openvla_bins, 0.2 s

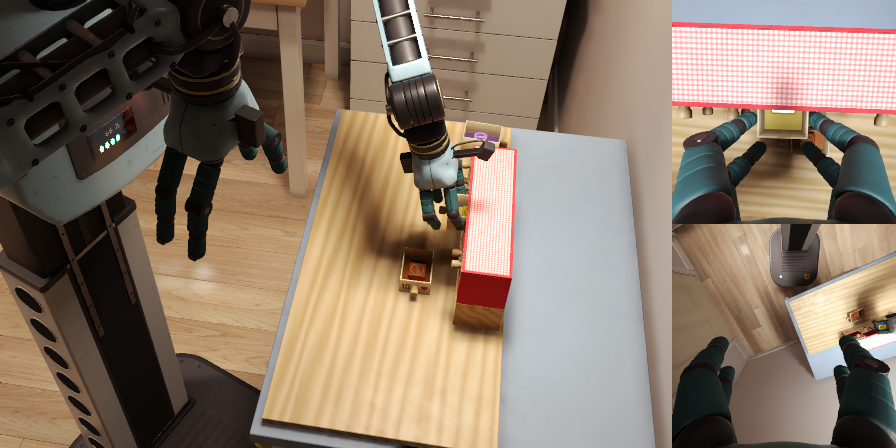R -108 -28 780, 0 67 74, 53 -63 56, 112, tips 19 -66 131, 19 66 131, -19 66 131, -19 -66 131. L 178 -26 1281, 29 66 69, -14 75 -65, 52, tips 18 33 131, 19 -35 131, -19 -28 130, -19 28 131. Base. Camera 1873, -1 -67 -74

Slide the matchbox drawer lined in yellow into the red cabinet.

128 128 128 128 128 128 255 128 128 128 128 128 128 128 128 128 128 128 128 128 128 128 128 128 128 142 128 130 128 128 128 128 128 125 128 128 130 128 128 128 128
